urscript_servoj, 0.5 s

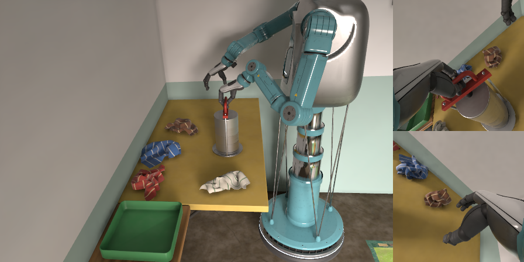R joints 57 35 -79 106 25 -76 74, 476 -124 224, 0 0 -100, 100 1 0, 78, tips 15 0 124, 24 93 125, 6 93 125. L joints 10 21 -43 127 -14 -89 52, 389 118 232, 15 -2 -99, -98 -11 -15, 0, tips 15 -52 120, 23 -51 124, 5 -40 119. Torso joints 468. Base. Camera 175 1464 865, 23 -84 -48, -97 -22 -8
servoj([0.9886, 0.6110, -1.3796, 1.8576, 0.4301, -1.3256, 1.2863]) # right
rq_move(48) # right
set_thumb([0.015, 0.000, 0.124]) # right
set_index([0.024, 0.093, 0.125]) # right
set_middle([0.006, 0.093, 0.125]) # right
servoj([0.1757, 0.3585, -0.7471, 2.2223, -0.2460, -1.5554, 0.9076]) # left
rq_move(255) # left
set_thumb([0.015, -0.052, 0.120]) # left
set_index([0.023, -0.051, 0.124]) # left
set_middle([0.005, -0.040, 0.119]) # left
set_torso([0.468])
set_base([0.000, 0.000, 0.0000])

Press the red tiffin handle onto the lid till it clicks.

servoj([0.9913, 0.6089, -1.3783, 1.8515, 0.4348, -1.3236, 1.2823]) # right
rq_move(46) # right
set_index([0.024, 0.094, 0.125]) # right
set_middle([0.006, 0.094, 0.125]) # right
servoj([0.1656, 0.3597, -0.7519, 2.1817, -0.2408, -1.5267, 0.9152]) # left
set_thumb([0.018, -0.065, 0.114]) # left
set_index([0.021, -0.042, 0.120]) # left
set_middle([0.005, -0.040, 0.120]) # left
set_torso([0.467])
set_base([0.000, 0.000, -0.0001])
